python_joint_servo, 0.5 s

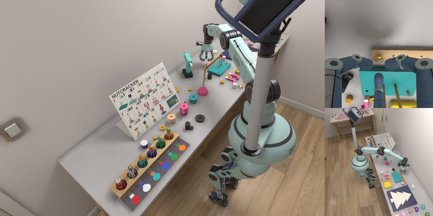R joints 39 64 40 5 71 78, 521 -443 69, 0 0 -100, -49 -87 0, 25, tips 0 -21 133, 18 10 132, -17 10 133. Torso joints 282. Base. Camera -170 862 970, 49 -52 -70, -77 -63 -6
arm.servo_j([0.688, 1.120, 0.695, 0.089, 1.231, 1.368])
arm.gripper.move(0.025)
arm.move_thumb(0.000, -0.021, 0.133)
arm.move_index(0.018, 0.010, 0.132)
arm.move_middle(-0.017, 0.010, 0.133)
torso.move(0.282)
base.move(0.000, 0.000, 0.000)

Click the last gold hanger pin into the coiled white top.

arm.servo_j([0.688, 1.161, 0.724, 0.092, 1.162, 1.361])
arm.gripper.move(0.026)
arm.move_index(0.019, 0.010, 0.132)
arm.move_middle(-0.018, 0.010, 0.132)
